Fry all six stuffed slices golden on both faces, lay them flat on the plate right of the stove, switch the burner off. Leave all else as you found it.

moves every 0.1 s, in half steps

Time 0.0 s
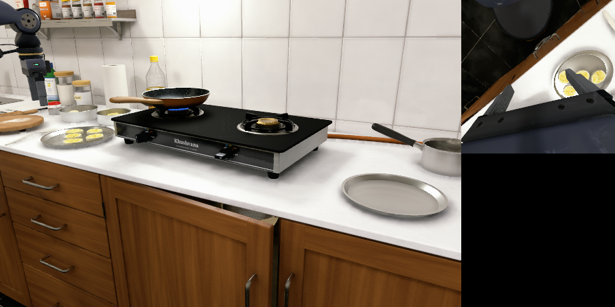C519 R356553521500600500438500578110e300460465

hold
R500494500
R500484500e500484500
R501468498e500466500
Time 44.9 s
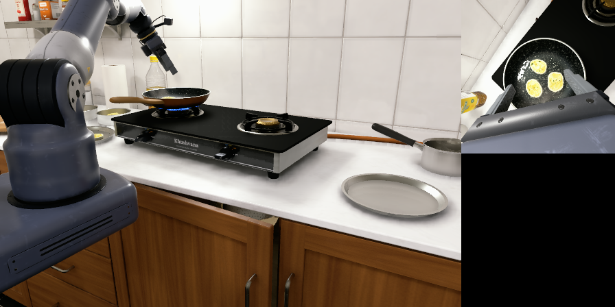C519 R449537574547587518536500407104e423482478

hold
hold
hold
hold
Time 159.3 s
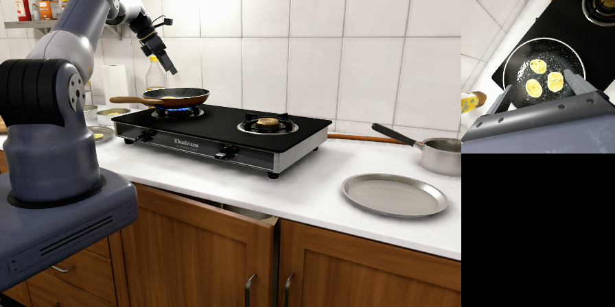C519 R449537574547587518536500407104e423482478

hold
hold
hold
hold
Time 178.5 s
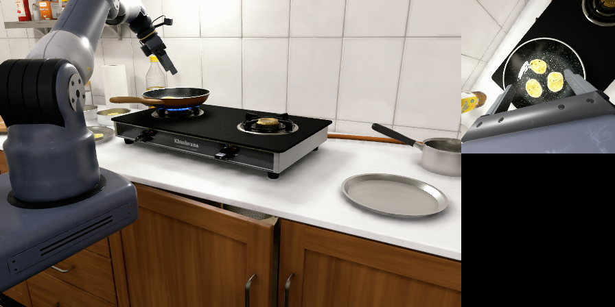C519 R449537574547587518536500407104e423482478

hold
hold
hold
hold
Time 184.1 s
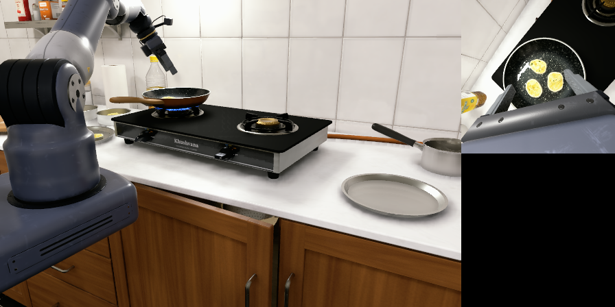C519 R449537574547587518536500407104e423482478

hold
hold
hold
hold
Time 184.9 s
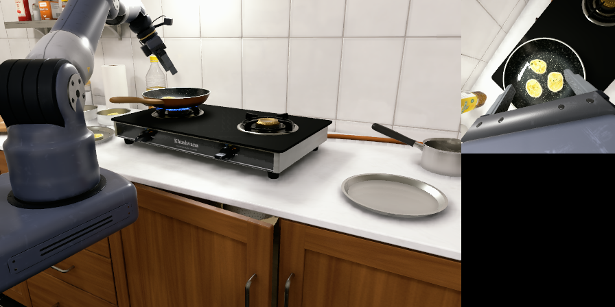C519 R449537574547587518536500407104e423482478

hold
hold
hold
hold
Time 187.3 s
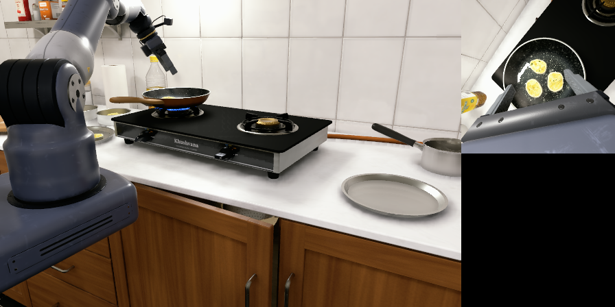C519 R449537574547587518536500407104e423482478

hold
hold
hold
hold
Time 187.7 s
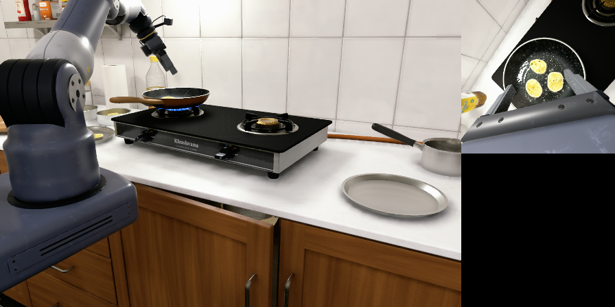C519 R449537574547587518536500407104e423482478

hold
hold
hold
hold
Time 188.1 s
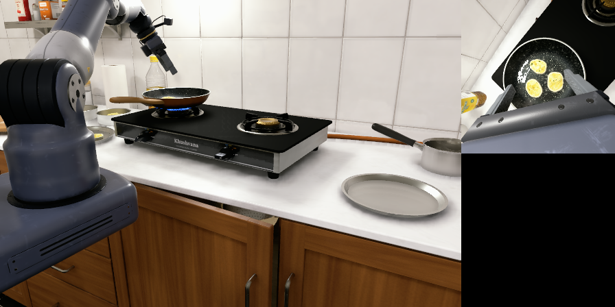C519 R449537574547587518536500407104e423482478

hold
hold
hold
hold
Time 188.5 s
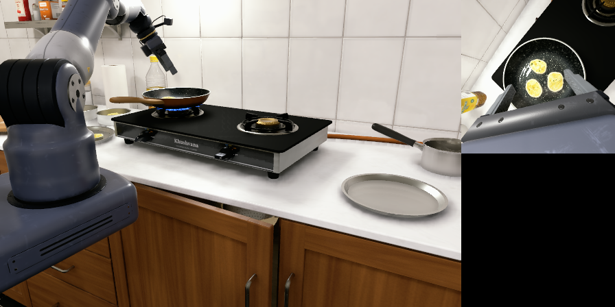C519 R449537574547587518536500407104e423482478

hold
hold
hold
hold
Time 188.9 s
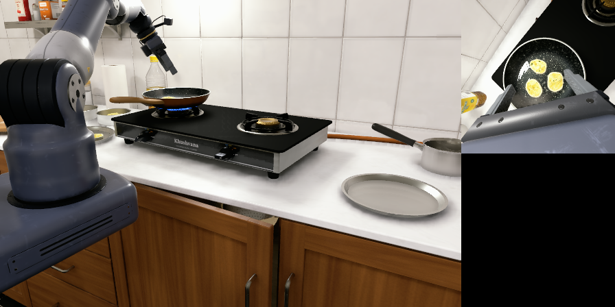C519 R449537574547587518536500407104e423482478

hold
hold
hold
hold
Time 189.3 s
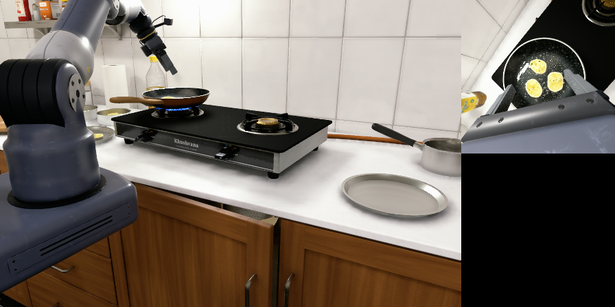C519 R449537574547587518536500407104e423482478

hold
hold
hold
hold
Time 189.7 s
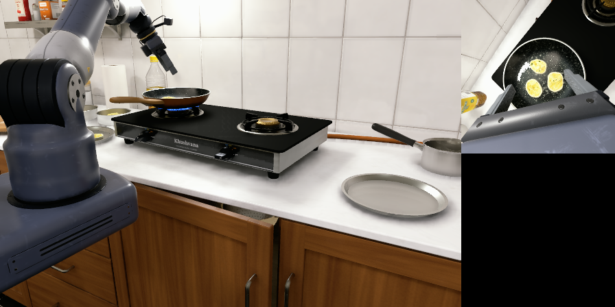C519 R449537574547587518536500407104e423482478

hold
hold
hold
hold
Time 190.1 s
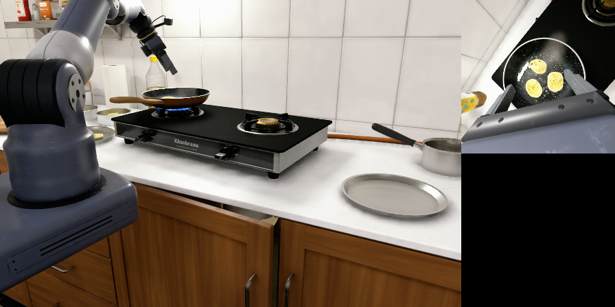C519 R449537574547587518536500407104e423482478

hold
hold
hold
hold
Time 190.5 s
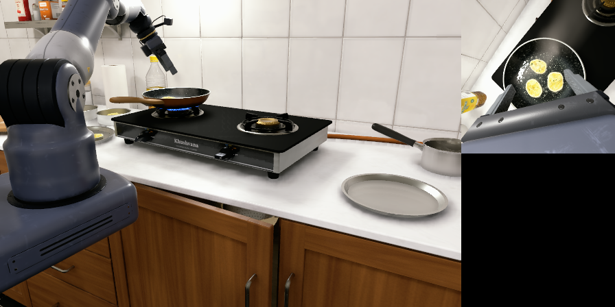C519 R449537574547587518536500407104e423482478

hold
hold
hold
hold
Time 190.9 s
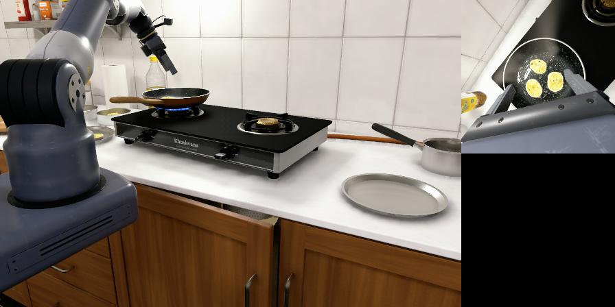C519 R449537574547587518536500407104e423482478

hold
hold
hold
hold
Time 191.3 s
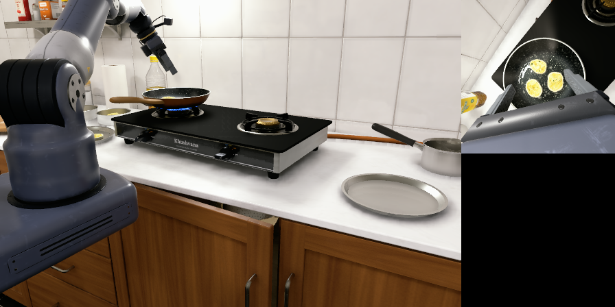C519 R449537574547587518536500407104e423482478

hold
hold
hold
hold
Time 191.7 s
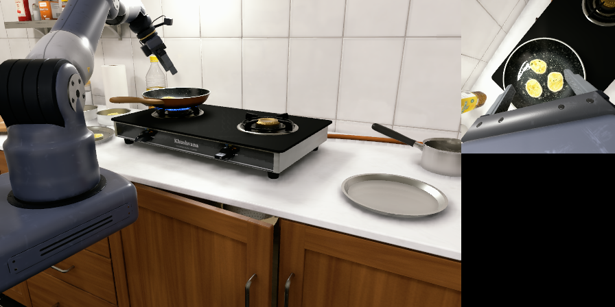C519 R449537574547587518536500407104e423482478

hold
hold
hold
hold
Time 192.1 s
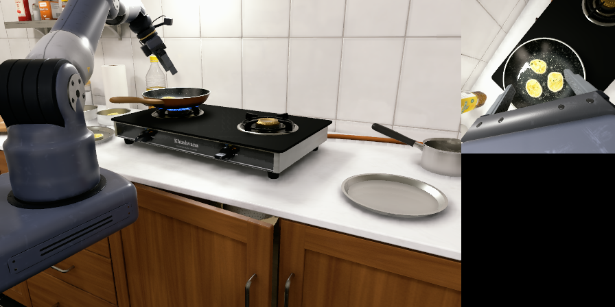C519 R449537574547587518536500407104e423482478

hold
hold
hold
hold
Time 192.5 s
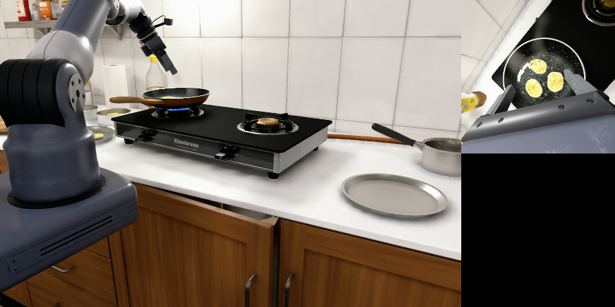C519 R449537574547587518536500407104e423482478

hold
hold
hold
hold
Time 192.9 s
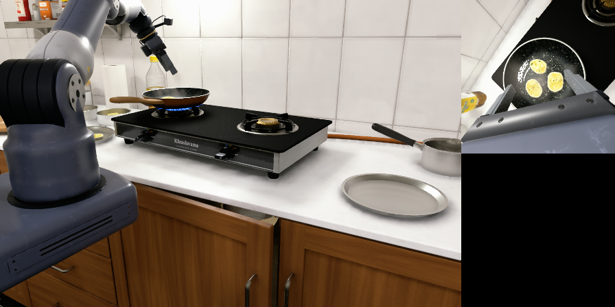C519 R449537574547587518536500407104e423482478

hold
hold
hold
R509506500501502494463
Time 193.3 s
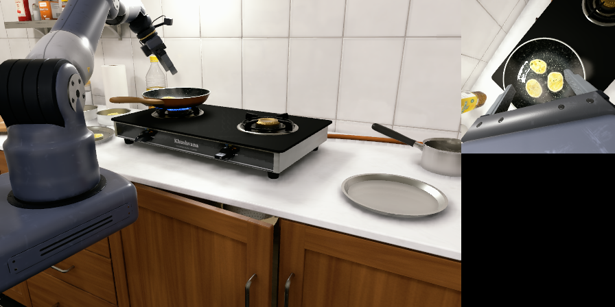C519 R449537574547587518536500407104e423482478

R520516504505504487500
R531532510510508478500
R543542514512512468500
R545548517510512464500
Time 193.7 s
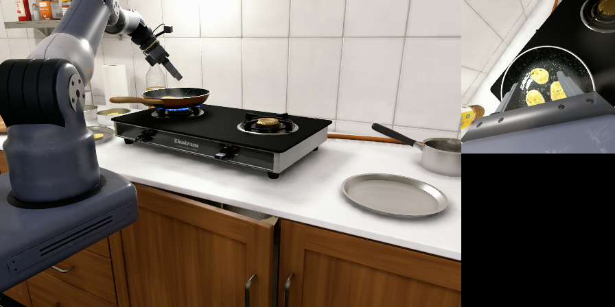C519 R455544576561576520531500405073e422487480

R545544517509512466500
R535534512508510472500
R524522506506506480500
R511508501
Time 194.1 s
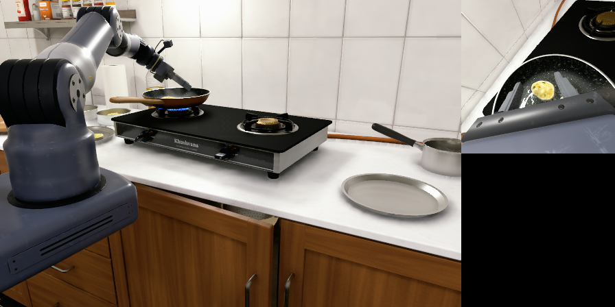C519 R463552579577561518524499403067e421499485

R504500497502500496500
hold
hold
hold
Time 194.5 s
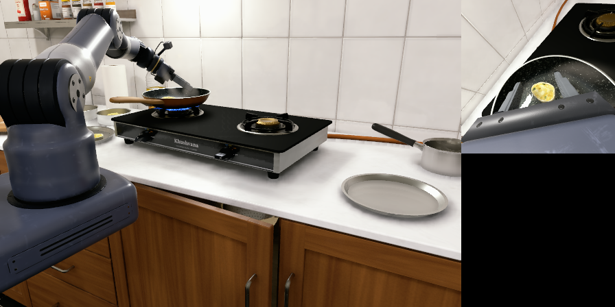C519 R463553579578560519524500403067e421499485

hold
hold
R499506497
R499514497
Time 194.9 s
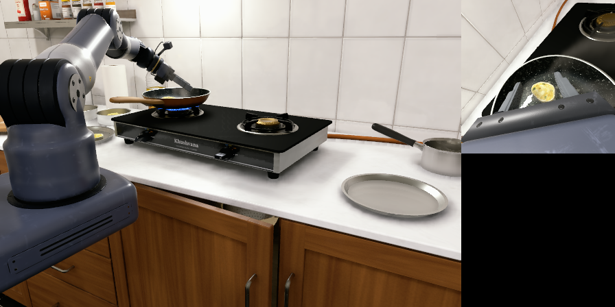C519 R463553579578560519524500403067e421500485

R501524498
R502530496
R502534496
R499530497
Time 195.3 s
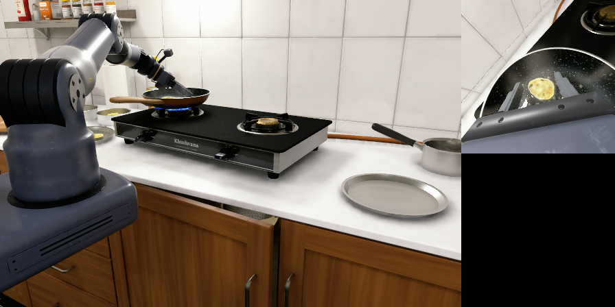C519 R463560579578560519524500403067e421503486

R499522497
R499512497
hold
R501500498
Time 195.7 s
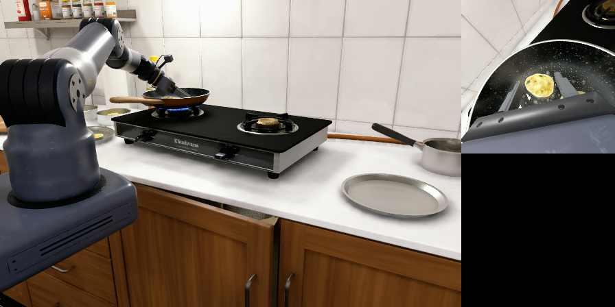C519 R463564579578560519524500403067e421505486

R502498496500500500466
hold
hold
R499498497
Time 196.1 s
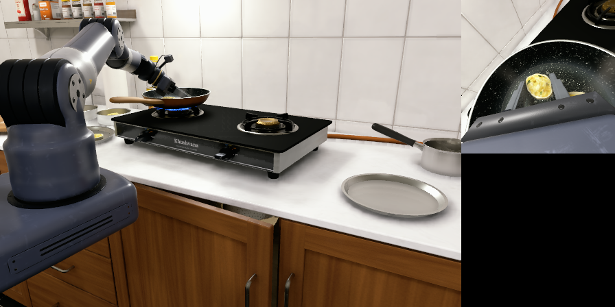C519 R463564579578560519524500403044e421505486

hold
hold
hold
hold
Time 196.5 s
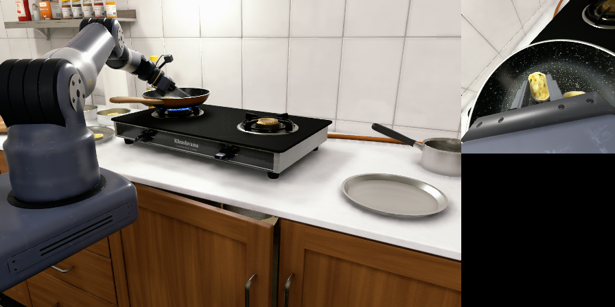C519 R463564579578560519524500403034e421505486

hold
R502490496
R502482496502500501500
R502468496504502502500
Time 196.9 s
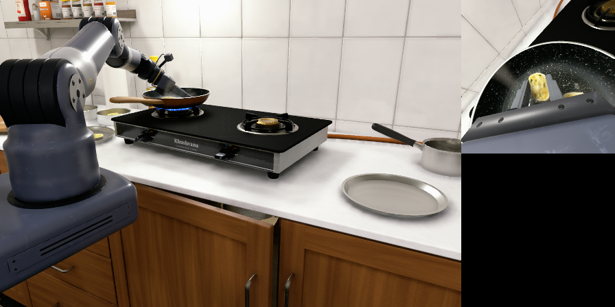C519 R463562579578560519524500403034e421504486

R499460497507506504500
R501460498523516508500
R503464499543530514500
R507468499562544520500
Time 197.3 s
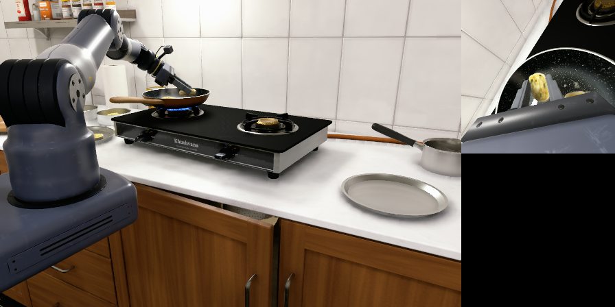C519 R464554580576561520511518402034e422499485

R507474499574554526500
R506476501578558528500
R506478501577560530500
R506480501578560532500
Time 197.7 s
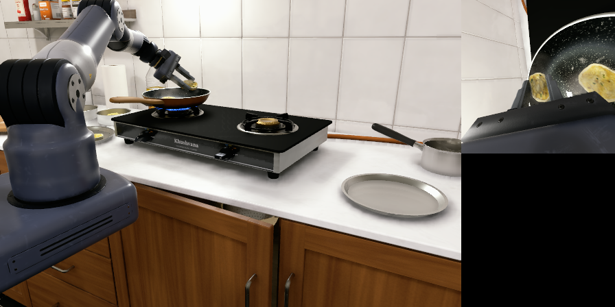C519 R465549581573564524464565433034e424494483

R507484499578562532500
R507492499575564533500
R506502501574564535500
R508508502573564537500
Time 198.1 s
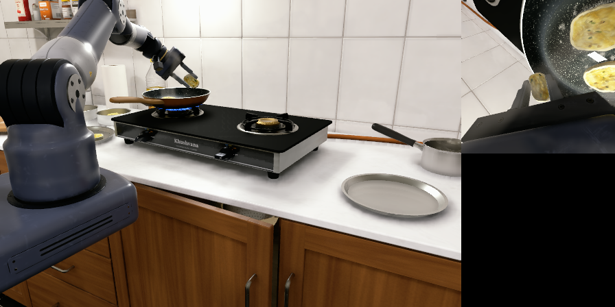C519 R466548581568567528430571501034e426490481

R508512502572566539500
R506516501571568538500
R504516500566566538500
R504518500561560535500
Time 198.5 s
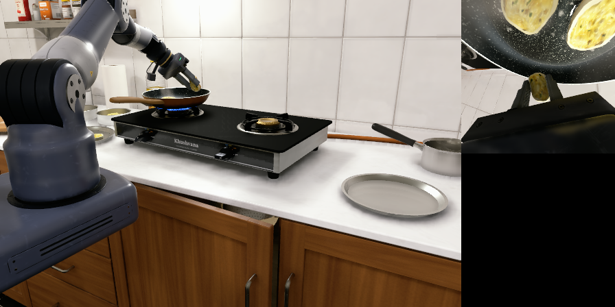C519 R467552582564571531432531567033e428489481

R506522501550550529500
R504528500533534520500
R503530499517518511500
R499524497
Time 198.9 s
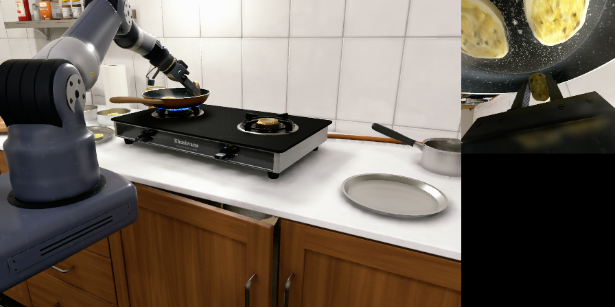C519 R468558583561572533451501587033e429491482

R500514496502502501500
R494506494
R489502492500500500530
R485498490
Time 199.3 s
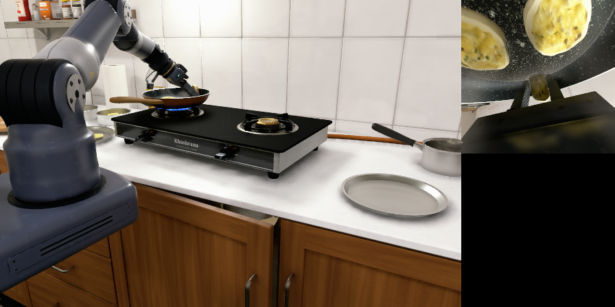C519 R467561582561572533452500588040e428491482

R488496489
R491496491
hold
R497498496
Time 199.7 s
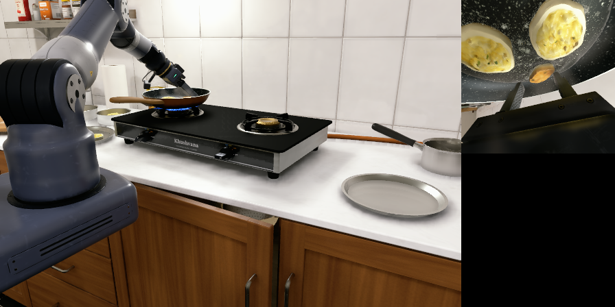C519 R465560581561572533452500588063e427489481

hold
hold
hold
hold
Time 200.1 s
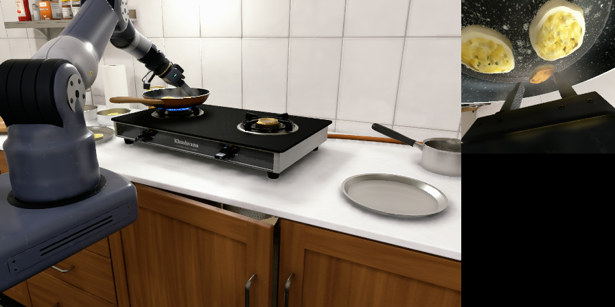C519 R465560581561572533452501588063e427489481

hold
hold
hold
hold
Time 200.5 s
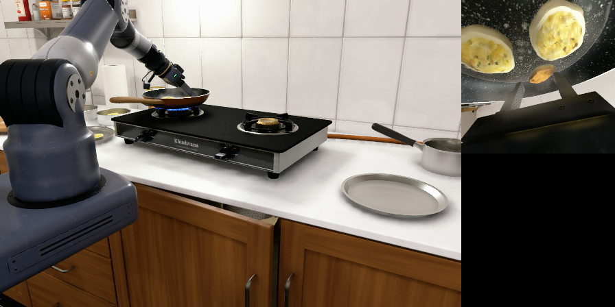C519 R465560581561572533452501588063e427489481

hold
hold
hold
hold
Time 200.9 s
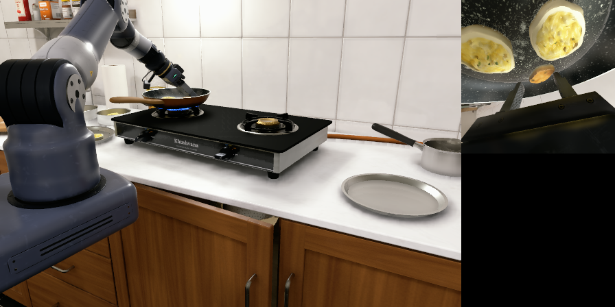C519 R465560581561572533452501588063e427489481

hold
hold
hold
hold
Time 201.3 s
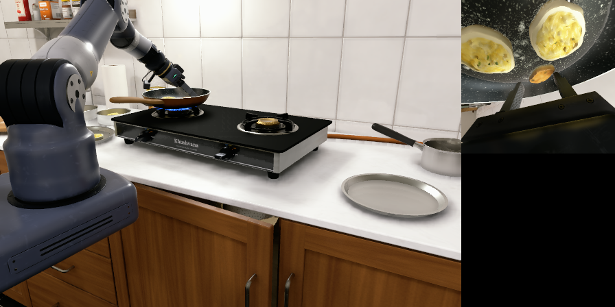C519 R465560581561572533452501588063e427489481

hold
hold
hold
hold
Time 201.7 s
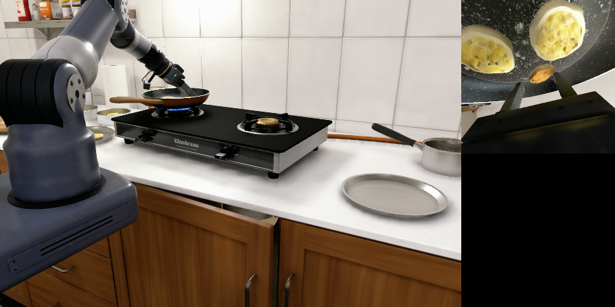C519 R465560581561572533452501588063e427489481

hold
hold
hold
hold
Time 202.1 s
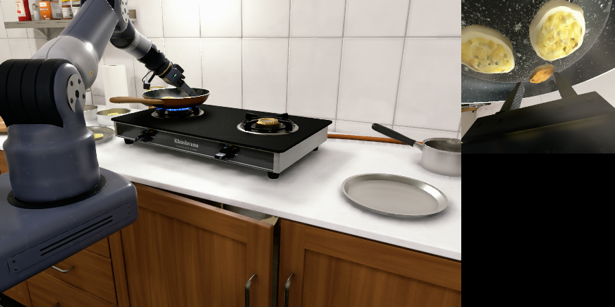C519 R465560581561572533452501588063e427489481

hold
hold
hold
hold
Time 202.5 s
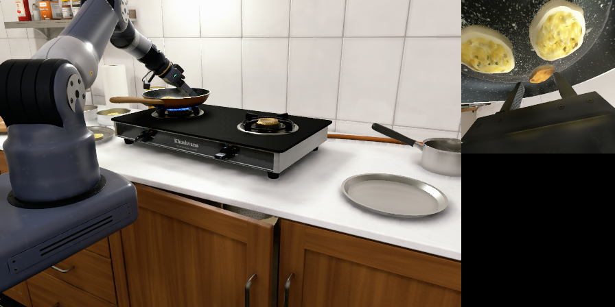C519 R465560581561572533452501588063e427489481

hold
hold
hold
hold
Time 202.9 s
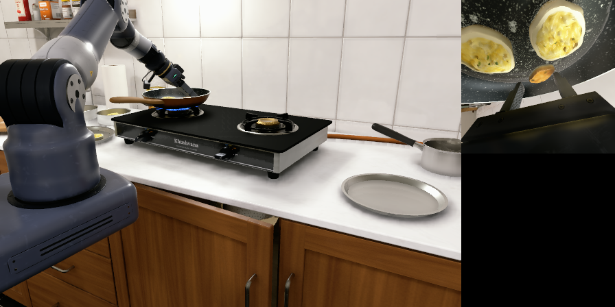C519 R465560581561572533452501588063e427489481

hold
hold
hold
hold
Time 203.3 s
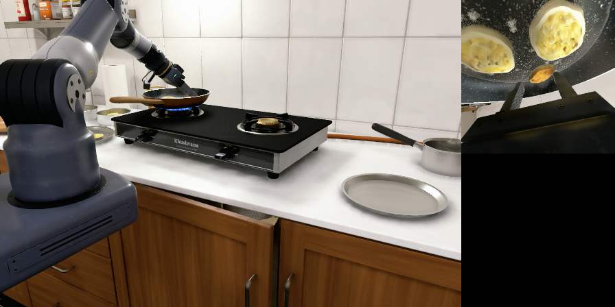C519 R465560581561572533452501588063e427489481

hold
hold
R502488496502500501500
R500478496504502502512
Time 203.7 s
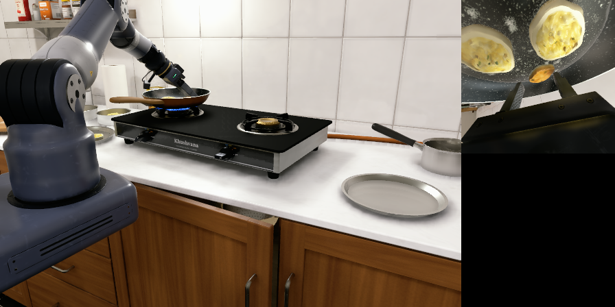C519 R465560581561572533452500588063e427488481

R498468492510506510500
R494460490517512518500
R491456486527522530500
R486460484534530543500
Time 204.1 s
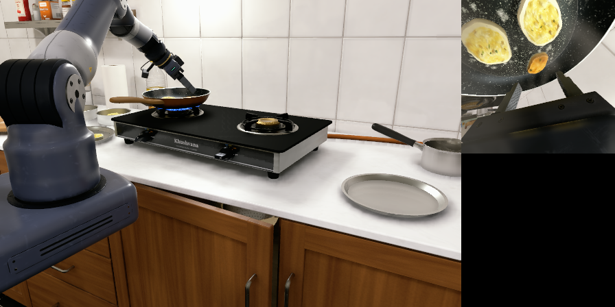C519 R463552580554575537462482591075e428480477

R484466480538538552500
R480476478540544557500
R480484478537548558500
R480488478534550559500
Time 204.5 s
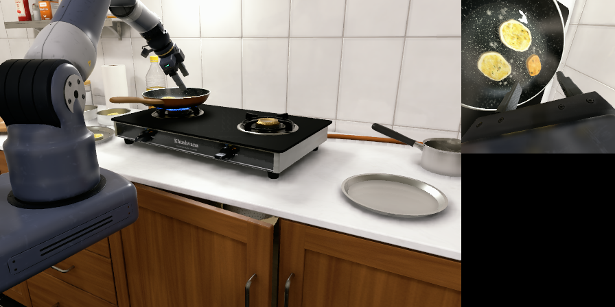C519 R459547576535582546507449586075e432468469

R480494478532552560500
R481496476533552561500
R481502476531550562500
R481508476530548563500
